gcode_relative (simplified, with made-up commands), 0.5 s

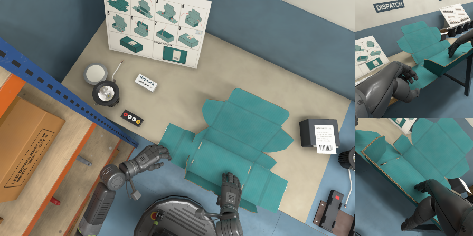R 397 4 773, 5 1 -100, 98 21 5, 96, tips 14 -12 123, 21 104 125, 4 107 125, -13 107 121, -28 104 103. L 383 261 809, 22 -46 -86, -92 20 -35, 21, tips 12 -28 124, 24 -65 125, 4 -64 125, -13 -65 122, -27 -67 109. Base. Camera 367 205 1762, 20 10 -97, 48 -88 1

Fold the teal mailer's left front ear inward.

T1 G91 G1 X0.0 Y0.0 Z0.0 A0.0 B0.0 C0.0 S95.5
T2 G91 G1 X-29.8 Y9.4 Z-4.0 A3.3 B-17.0 C0.7 S36.6
T2 M100 (thumb) 1.5 2.2 -0.7
T2 M100 (index) -1.7 -2.8 -0.6
T2 M100 (middle) 0.2 -2.6 -0.4
T2 M100 (ring) 0.0 -3.0 0.1
T2 M100 (little) -0.1 -2.5 0.1
